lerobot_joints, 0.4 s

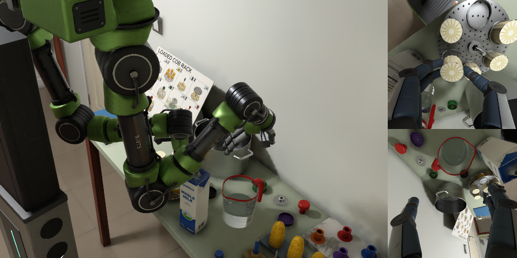R joints 26 -1 138 13 -94 -163, 445 -322 1167, 18 29 -94, -86 50 -1, 126, tips 0 -75 145, 12 74 147, -12 74 147. L joints -58 10 96 -42 -110 -91, 369 -100 996, 1 1 -100, 71 71 1, 35, tips 0 27 145, 12 -24 146, -12 -26 147. Torso joints 785. Base. Camera -398 -859 1902, 61 55 -57, 69 -72 3
{"right_j1.pos": 26.4, "right_j2.pos": -1.0, "right_j3.pos": 138.2, "right_j4.pos": 12.8, "right_j5.pos": -93.9, "right_j6.pos": -162.9, "right_grip.pos": 100, "right_thumb_x.pos": 0.0, "right_thumb_y.pos": -75.4, "right_thumb_z.pos": 145.3, "right_index_x.pos": 11.5, "right_index_y.pos": 73.7, "right_index_z.pos": 146.7, "right_middle_x.pos": -11.5, "right_middle_y.pos": 73.7, "right_middle_z.pos": 146.7, "left_j1.pos": -57.5, "left_j2.pos": 9.7, "left_j3.pos": 95.9, "left_j4.pos": -42.4, "left_j5.pos": -110.0, "left_j6.pos": -90.9, "left_grip.pos": 28, "left_thumb_x.pos": 0.0, "left_thumb_y.pos": 26.6, "left_thumb_z.pos": 144.6, "left_index_x.pos": 11.5, "left_index_y.pos": -24.4, "left_index_z.pos": 146.1, "left_middle_x.pos": -11.5, "left_middle_y.pos": -25.9, "left_middle_z.pos": 146.6, "t1.pos": 784.5, "forward.pos": 0.0, "left.pos": 0.0, "turn_left.pos": 0.0}

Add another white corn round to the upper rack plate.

{"right_j1.pos": 26.5, "right_j2.pos": -1.0, "right_j3.pos": 138.2, "right_j4.pos": 12.9, "right_j5.pos": -93.9, "right_j6.pos": -162.9, "right_grip.pos": 100, "right_thumb_x.pos": 0.0, "right_thumb_y.pos": -75.9, "right_thumb_z.pos": 145.6, "right_index_x.pos": 11.5, "right_index_y.pos": 73.6, "right_index_z.pos": 146.8, "right_middle_x.pos": -11.5, "right_middle_y.pos": 73.6, "right_middle_z.pos": 146.8, "left_j1.pos": -57.7, "left_j2.pos": 9.7, "left_j3.pos": 95.8, "left_j4.pos": -42.1, "left_j5.pos": -110.0, "left_j6.pos": -90.5, "left_grip.pos": 16, "left_thumb_x.pos": 0.0, "left_thumb_y.pos": 14.8, "left_thumb_z.pos": 140.9, "left_index_x.pos": 11.5, "left_index_y.pos": -14.8, "left_index_z.pos": 143.3, "left_middle_x.pos": -11.5, "left_middle_y.pos": -15.2, "left_middle_z.pos": 143.6, "t1.pos": 784.6, "forward.pos": 0.0, "left.pos": 0.1, "turn_left.pos": 0.0}
